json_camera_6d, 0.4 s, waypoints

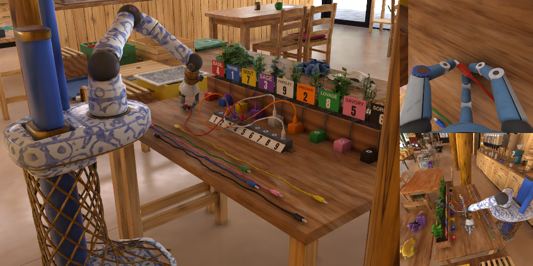R -64 -126 2073, -16 69 70, 42 69 -59, 22, tips 0 -32 146, 13 6 147, -9 5 146. Base. Camera 1505, -4 -92 -38
{"arm": {"position": [-0.064, -0.126, 2.073], "rotation": [0.896, -0.199, 0.398, 0.416, 0.692, -0.590], "gripper": 0.022, "thumb": [0.000, -0.032, 0.146], "index": [0.013, 0.006, 0.147], "middle": [-0.009, 0.005, 0.146]}, "base": [0.000, 0.000, 0.000]}

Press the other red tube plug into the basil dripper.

{"arm": {"position": [-0.063, -0.128, 2.071], "rotation": [0.895, -0.198, 0.400, 0.350, 0.867, -0.354], "gripper": 0.020, "thumb": [0.000, -0.031, 0.146], "index": [0.012, 0.008, 0.147], "middle": [-0.009, 0.005, 0.146]}, "base": [0.000, 0.000, 0.000]}
